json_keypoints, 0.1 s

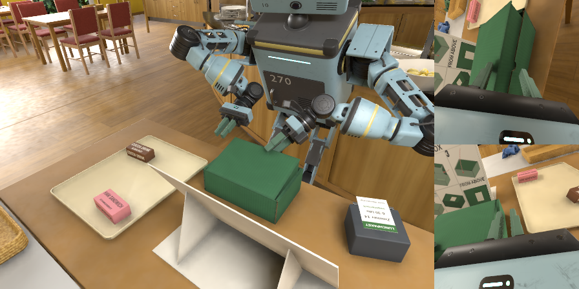R 511 -66 924, 93 -1 -36, -1 -100 -2, 15. L 463 105 894, 62 -47 -63, -72 -2 -70, 56. Base. Camera 1167 446 1419, -65 -53 -54, -61 79 -3
{"right": {"points": [398.9, -65.4, 967.2, 511.3, -48.5, 924.7, 510.8, -83.7, 924.1]}, "left": {"points": [388.1, 162.0, 969.3, 435.3, 104.8, 867.5, 490.0, 106.1, 920.9]}, "base": [0.0, 0.0, 0.000]}

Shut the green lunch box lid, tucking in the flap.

{"right": {"points": [398.8, -65.2, 967.1, 511.2, -48.3, 924.8, 510.8, -83.5, 924.2]}, "left": {"points": [388.6, 163.4, 966.0, 435.1, 105.9, 864.1, 489.8, 107.0, 916.9]}, "base": [0.0, 0.1, 0.000]}
